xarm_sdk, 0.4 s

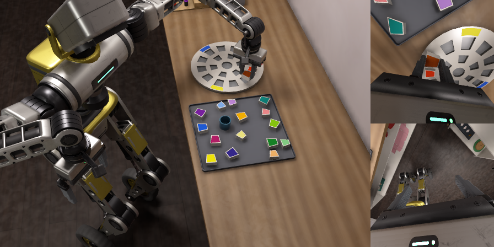R 279 -291 292, 0 0 -100, 0 -100 0, 110. L 371 458 69, 0 -1 -100, -100 1 0, 33. Base. Camera 779 -609 1172, -34 52 -78, 85 52 -3
right.set_servo_cartesian([279.2, -291.3, 292.4, -180.0, 0.0, -0.1])
right.set_gripper_position(850)
left.set_servo_cartesian([371.0, 458.5, 69.0, -179.9, -0.4, -90.9])
left.set_gripper_position(257)
base.move(0.0, 0.0, 0.0)

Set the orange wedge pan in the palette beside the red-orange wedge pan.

right.set_servo_cartesian([279.3, -291.3, 292.4, -180.0, 0.0, -0.1])
left.set_servo_cartesian([360.5, 474.9, 61.4, -180.3, 0.0, -108.8])
left.set_gripper_position(227)
